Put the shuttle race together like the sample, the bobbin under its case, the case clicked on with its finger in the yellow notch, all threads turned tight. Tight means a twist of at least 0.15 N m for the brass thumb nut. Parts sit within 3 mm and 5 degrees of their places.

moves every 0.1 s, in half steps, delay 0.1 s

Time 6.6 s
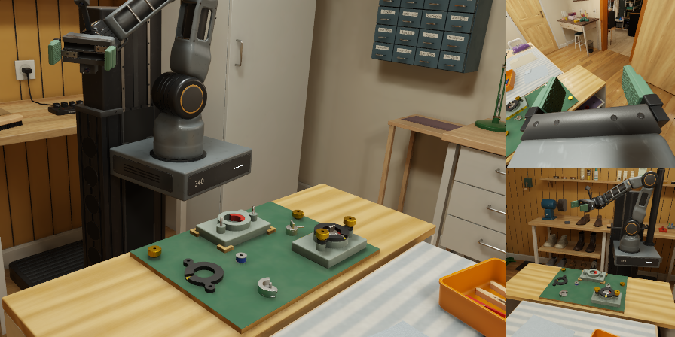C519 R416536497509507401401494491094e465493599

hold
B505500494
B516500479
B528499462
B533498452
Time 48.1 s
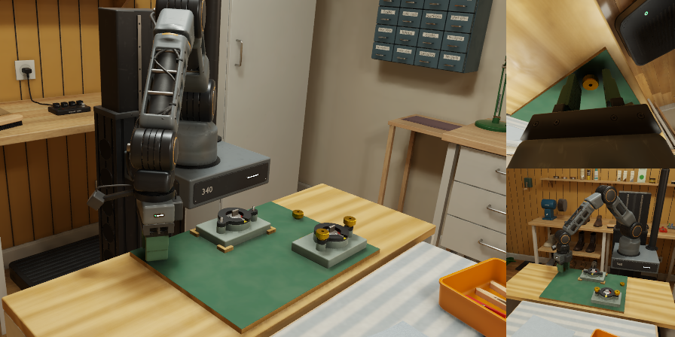C519 R460616454500600500468500595037e462513520

hold
hold
hold
hold
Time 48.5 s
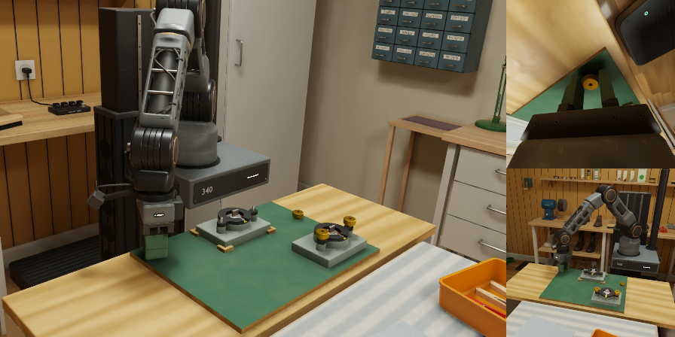C519 R460616454500600500468500595025e462513520

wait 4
R500496500
R501490502500496500500
R510476507500486500500
R526462516500470500500
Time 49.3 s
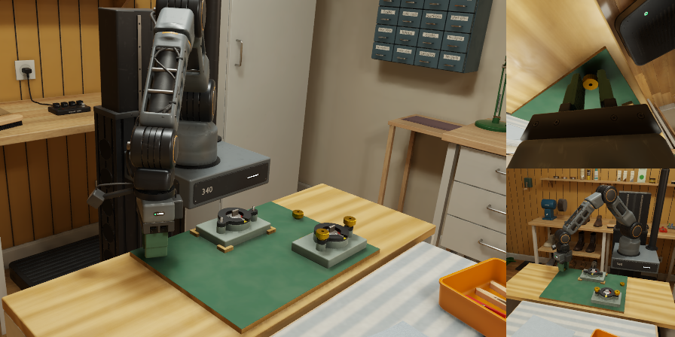C519 R460615454500600500467500594024e462513521

R549450531500442500500
R571444545500416500500
R584450556500398500500
R589460559500392500500
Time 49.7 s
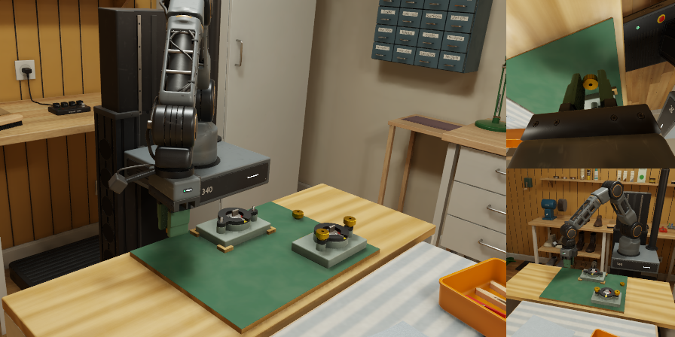C519 R470605460500600499432500573024e466506529

R579476552503404500500
R565486542503422500500
R540496525502450499500
R518500512500476500500
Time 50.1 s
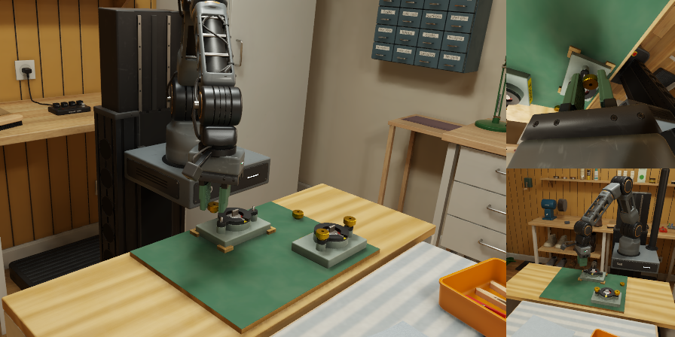C519 R487599471499600500401499511024e472501539

hold
hold
hold
hold
R500504500
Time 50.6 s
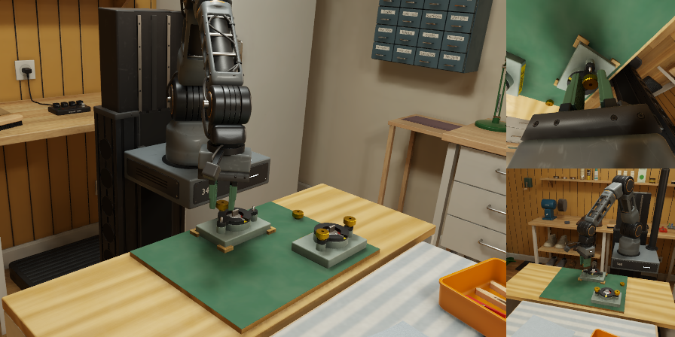C519 R490599473499600499400499501024e473500540

R500510500
R500516500
R499518498
R499518498
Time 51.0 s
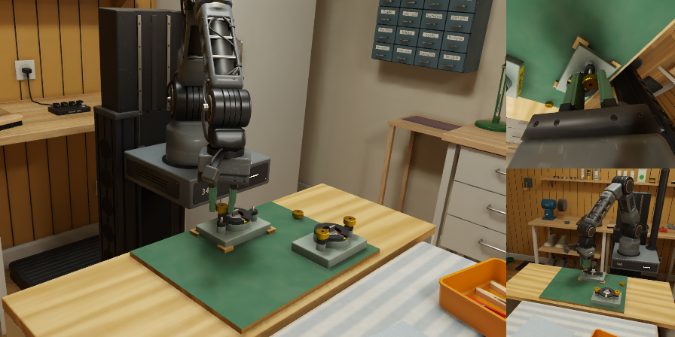C519 R490601473499600500400499501024e473501539

R500518500
R501512502
R500508500
hold
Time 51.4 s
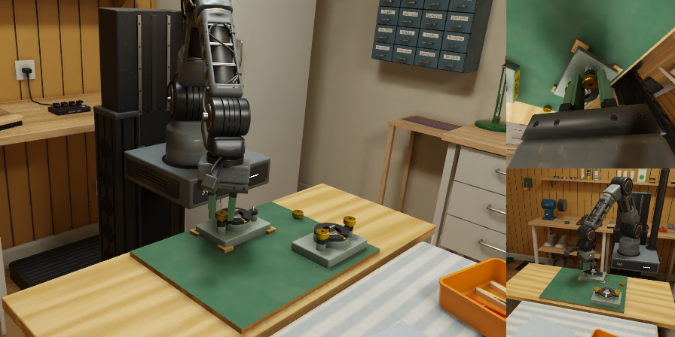C519 R490604473499600500400499501024e473502537

hold
R500504500500548500500
R500504500500598500500
R500504500500620500500
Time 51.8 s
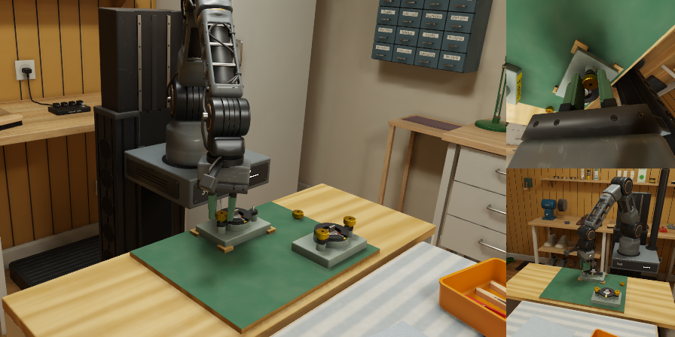C519 R490604473499600499401499514024e473502537

R500502500500620500500
R498502501498622501500
R498502501498620501500
R498502501498622501500
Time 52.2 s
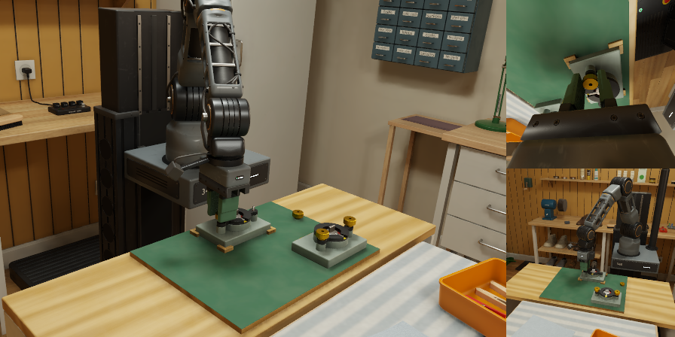C519 R490604473499600500447500585024e473502537

R498502501500622500500
R498502501498620501500
R498502501498620501500
R498502501497620500500
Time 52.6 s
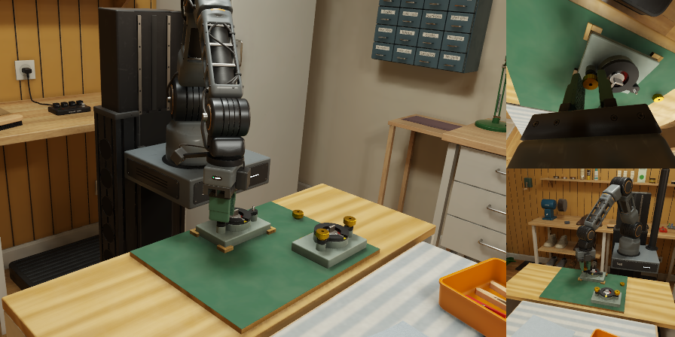C519 R490604473499600500533501594024e473502537

R498502501499622498500
R498502501500622500500
R498500501500620500500
R498500501498622501500
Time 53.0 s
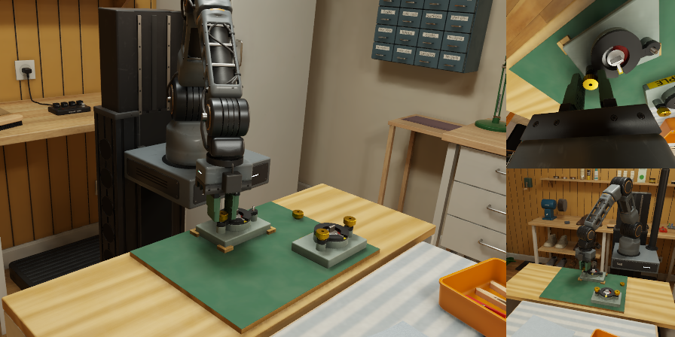C519 R490604473499600500594501534024e473502537

R500500503498620501500
R500500503500620500500
R500500503500620500500
R498500501500620500500
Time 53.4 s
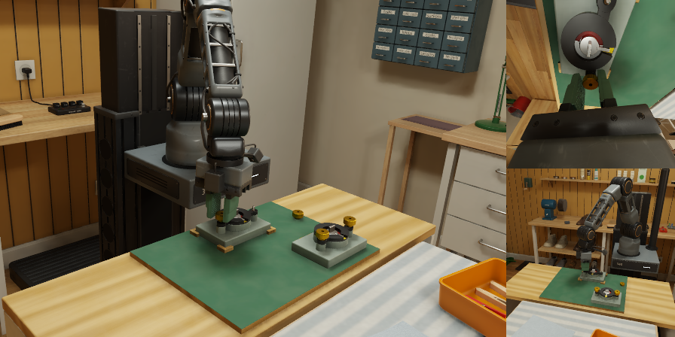C519 R489604473499600500586500448024e473502537

R500500500498618501500
R500500500498620501500
R500500500497618500500
R500500500497620500500
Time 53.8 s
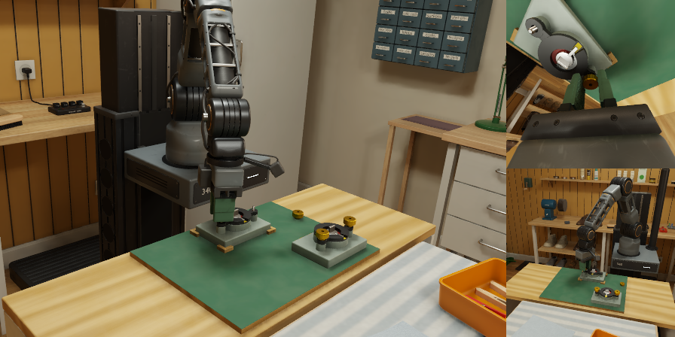C519 R489605473499600500513500401024e473502537

R500500500497620500500
R500500500498620501500
R500500500500610500510
R500500500500570500506
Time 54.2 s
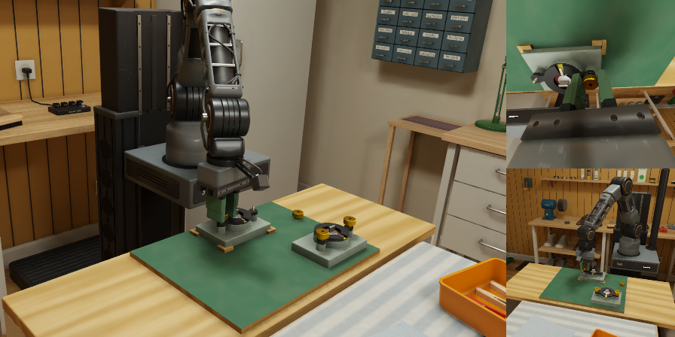C519 R489605473499600500431499427024e473502537

hold
R500500500498504501500
R500500500500492500500
R500500500500450500500
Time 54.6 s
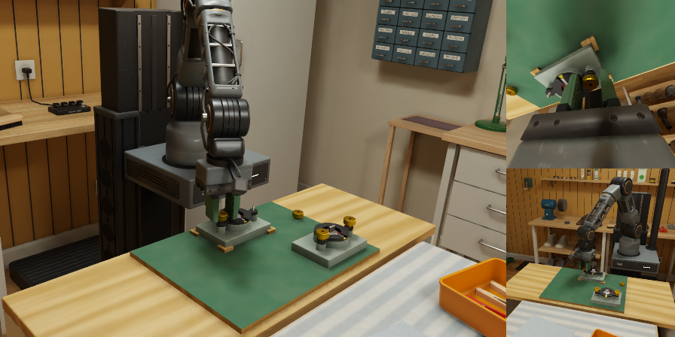C519 R489605473499600500412499452030e473502537

R500500500500404500500
R500500500502384499500
R500500500502380499500
R500500500502378499500
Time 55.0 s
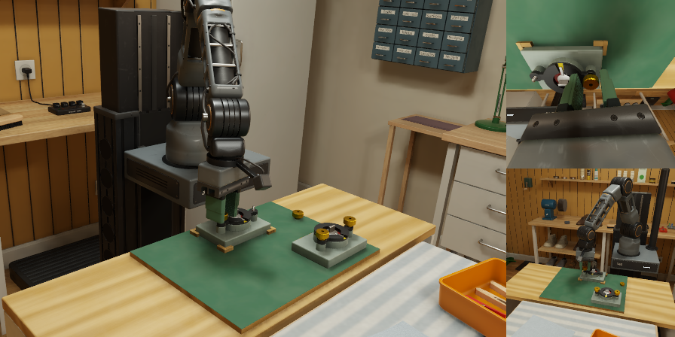C519 R490605473499600500453499412030e473502537

R500500500500378500500
R500500500501380502500
R500500500503380500500
R500500500502378499500
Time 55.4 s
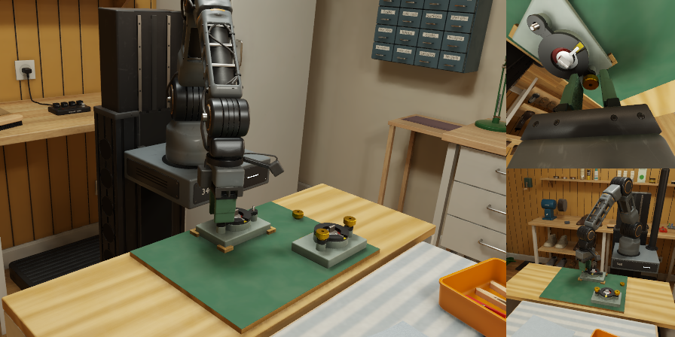C519 R489605473499600499539500408030e473502537

R500500500502380499500
R500500500500380500500
R500500500500378500500
R500500500503378500500
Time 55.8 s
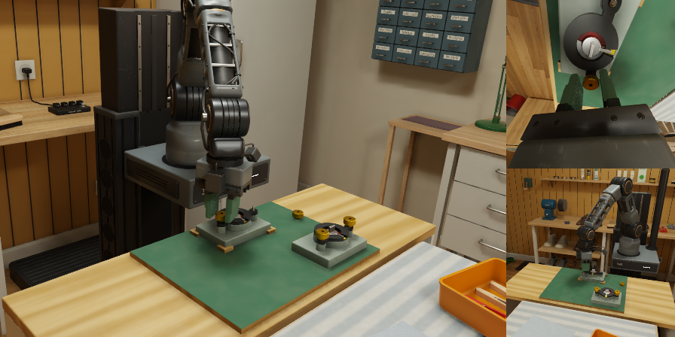C519 R490605473499600500596501473030e473502537

R500500500503378500500
R500500500502380499500
R498500501500380500500
R500500500500380500500
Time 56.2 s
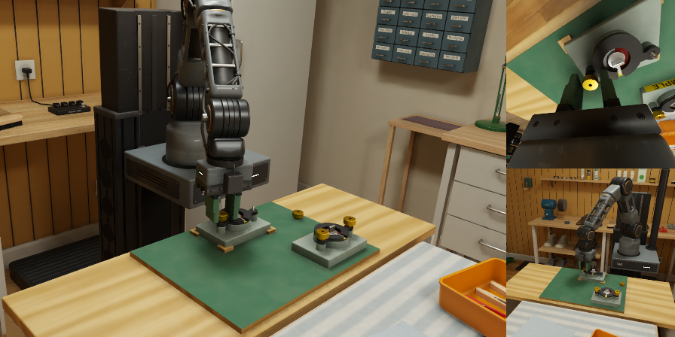C519 R490605473499600500581500559030e473502537

R500500500503378500500
R500500500503380500500
R500500500500380500500
R500500500500380500500
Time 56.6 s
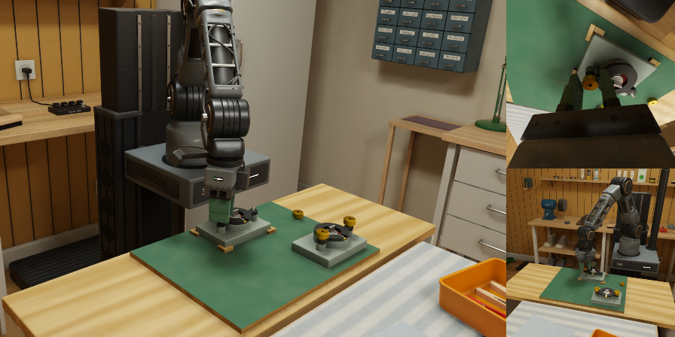C519 R489605473499600500504500600030e473502536

R500498500502380499500
R500500500502380499500
R500500500502380499500
R500500500500380500500
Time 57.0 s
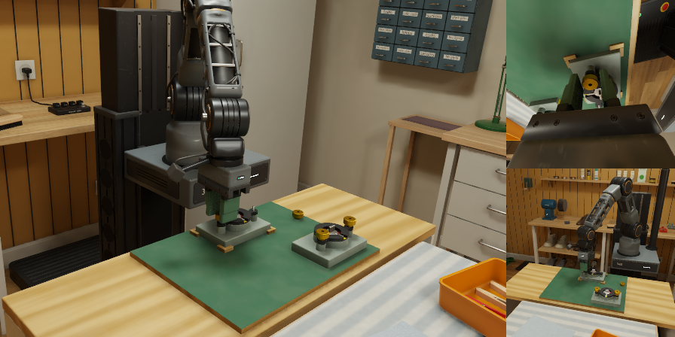C519 R489605473499600500425500566030e473502537

R500500500500386500489
R500500500500430500500
R500500500501474502500
hold
